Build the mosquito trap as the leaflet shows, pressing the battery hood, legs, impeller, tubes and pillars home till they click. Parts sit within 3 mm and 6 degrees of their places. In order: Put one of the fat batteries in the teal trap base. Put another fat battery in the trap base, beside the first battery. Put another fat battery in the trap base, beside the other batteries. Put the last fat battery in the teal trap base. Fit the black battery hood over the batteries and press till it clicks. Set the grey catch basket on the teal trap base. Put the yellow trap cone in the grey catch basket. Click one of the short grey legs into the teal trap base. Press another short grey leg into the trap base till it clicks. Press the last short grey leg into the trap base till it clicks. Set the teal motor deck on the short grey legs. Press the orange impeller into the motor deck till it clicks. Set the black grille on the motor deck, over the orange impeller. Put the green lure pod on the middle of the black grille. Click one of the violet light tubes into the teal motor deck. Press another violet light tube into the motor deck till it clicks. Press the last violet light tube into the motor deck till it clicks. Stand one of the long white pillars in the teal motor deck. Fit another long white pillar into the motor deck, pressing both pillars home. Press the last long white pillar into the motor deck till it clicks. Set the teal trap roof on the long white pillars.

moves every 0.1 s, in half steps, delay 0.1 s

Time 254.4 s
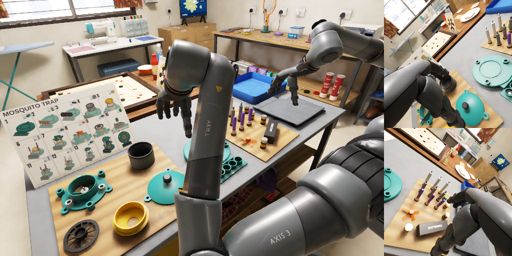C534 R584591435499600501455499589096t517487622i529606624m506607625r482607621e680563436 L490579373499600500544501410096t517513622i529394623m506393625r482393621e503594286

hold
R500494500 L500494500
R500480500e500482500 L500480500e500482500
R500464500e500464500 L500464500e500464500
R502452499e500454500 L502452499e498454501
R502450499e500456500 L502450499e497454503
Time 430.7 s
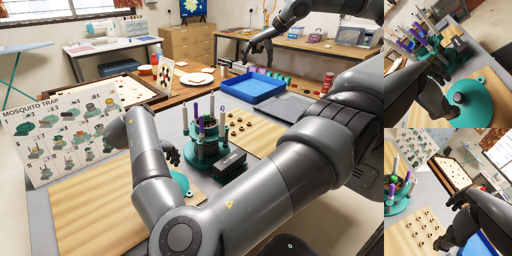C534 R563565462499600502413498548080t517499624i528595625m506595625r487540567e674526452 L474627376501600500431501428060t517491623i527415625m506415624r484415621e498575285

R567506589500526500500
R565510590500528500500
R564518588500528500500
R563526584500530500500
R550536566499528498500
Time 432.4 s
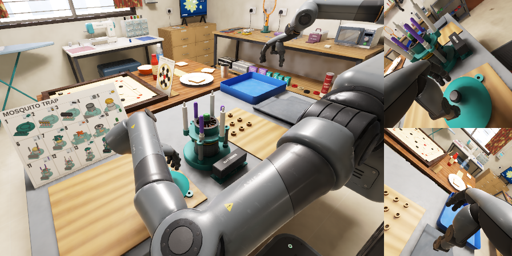C534 R589575496500600501439499579080t517499624i528595625m506595625r487540567e688529444 L474629376500600500431501428060t517491623i527415625m506415624r484415621e498576285

L500516500t500497500i500503500m500503500r500503500
L500532500500502500500t500491500i499509500m500508500r501508500
L500534500t500487500i499512500m500512500r501512500
L500526500t500488500i499512500m500512500r501512500
L500516500t500490500i499512500m500512500r501512500
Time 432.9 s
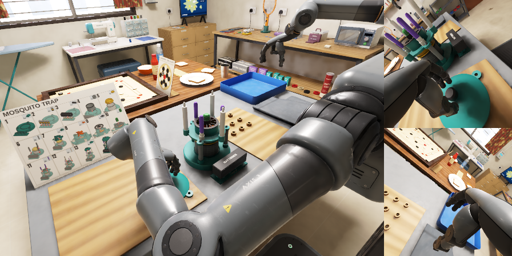C534 R589575496500600501439499579080t517499624i528595625m506595625r487540567e688529444 L474635376501600500430501429041t517482623i526425625m506424624r485424621e499578285

Lt500491500i499512500m500512500r501512500
Lt500491500i500505500m500505500r500505500
Lt500501500i500500499m500505500r500505500
Lt501493498i500505498m500502499r500504500
L500496500t502483495i499512497m500505498
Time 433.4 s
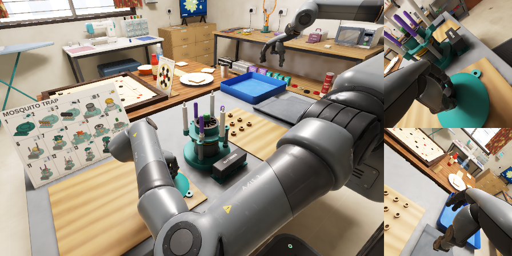C534 R589575496500600501439499579080t517499624i528595625m506595625r487540567e688529444 L474636376500600500430501428024t516475624i525434624m506435625r486438621e499579286

L500472500t502481494
L500444500t502483496r500501500
L500416500t502482495i499512496m500507497r500502500
L501398502t503481495i499514496m500508497e490456494
L503392505t503479494i499515496e489454497
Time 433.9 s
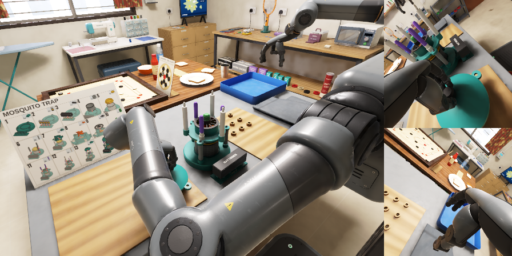C534 R589575496500600501439499579080t517499624i528595625m506595625r487540567e688529444 L474623376500600500430500428022t516473623i525435625m506435625r486441621e498575285

L507392508t504476492i499516495m500509497e489458501
L509392513e487464509
L514394517e485466515
Re499494498 L519396526e484466520
L525400532e482466526
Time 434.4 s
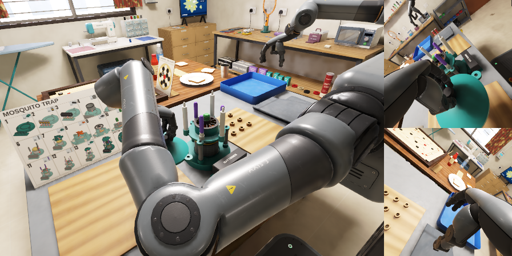C534 R589576496500600501439499579080t517499624i528595625m506595625r487540567e688530444 L477594379500600500430500429021t516473623i525435625m506435625r486441621e495564286

L531406540500504500500e478470535
L538414548500508500500e474478548
L544422558501512497500
L549430564502516499500
L555442570500520500500
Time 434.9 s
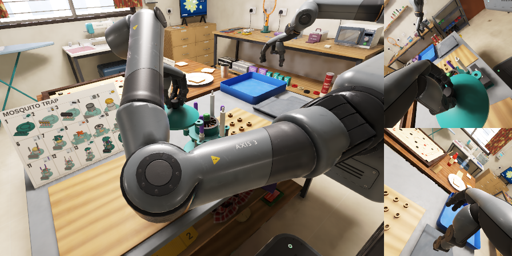C534 R589575496500600501439499579080t517499624i528595625m506595625r487540567e687529444 L487570392500600500425500434021t516473623i525435625m506435625r486441621e488557298

L560454576500522500500
L565470581500524500500
L565486581502528499500
L564508579503530501500
L557528571501530502500
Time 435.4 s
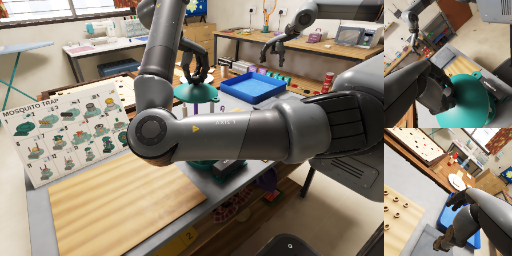C534 R589576496500600501439499579080t517499624i528595625m506595625r487540567e687529444 L505563415500600499411499455021t516473623i525435625m506435625r486441621e483559331

L537540546500524500500
L519544522502514499500
L507530505502506499500
hold
hold
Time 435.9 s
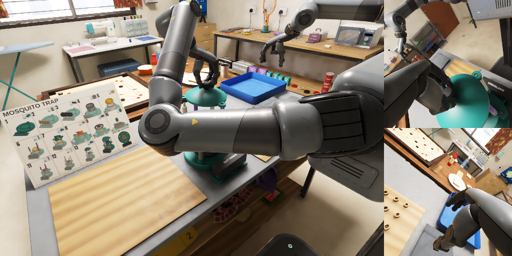C534 R589575496500600501439499579080t517499624i528595625m506595625r487540567e687529444 L510571422500600500406500467021t516473623i525435625m506435625r486441621e485563339

hold
L500500500501498497500
L497504499499496494500
L497506499498496492500
L498508501499496494500e499500494
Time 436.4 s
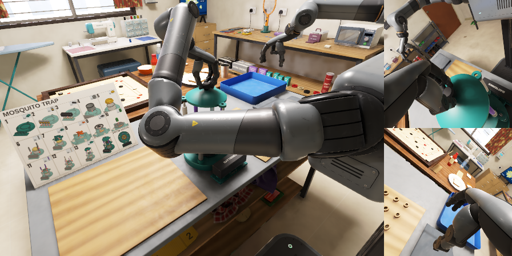C534 R589575496500600501439499579080t517499624i528595625m506595625r487540567e687529444 L510572422503600499406503465021t516473623i525435625m506435625r486441621e485564338

L500514500498498496500
L502520499
L502524499
L500522500
L499512498
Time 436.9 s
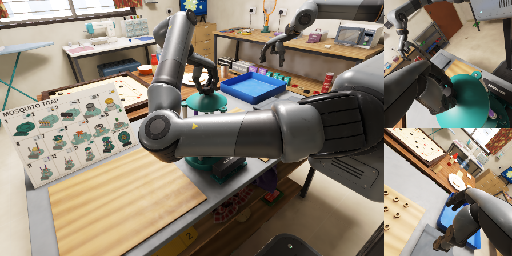C534 R589576496500600501439499579080t517499624i528595625m506595625r487540567e687529444 L511576422505600498407504464021t516473623i525435625m506435625r486441621e485565337

L499504498
hold
hold
L500500500t504482495i499512496m500507497
L500498500t501494499i500504499m500503499
Lt500501500i500499500m500499500r500499500
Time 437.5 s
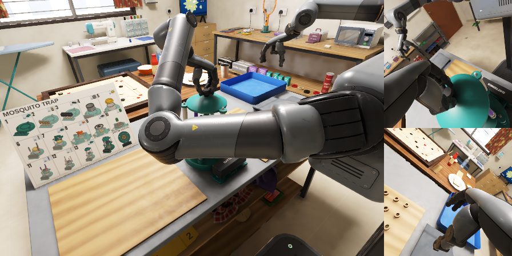C534 R589576496500600501439499579080t517499624i528595625m506595625r487540567e687529444 L510577422505600498407504464022t516473623i525435625m506435625r486441621e485566336

L500498500i500499500r500498500
L500496500t500501500i500498500m500498500r500497500
L500490500t500502500i500498500m500498500r500497500
L499472498t500505500i501494500m500494500r499493500
L496456493t500510500i501490500m500489500r499488500
L481450474501500502500t500514500i501486499m500485499r499484500
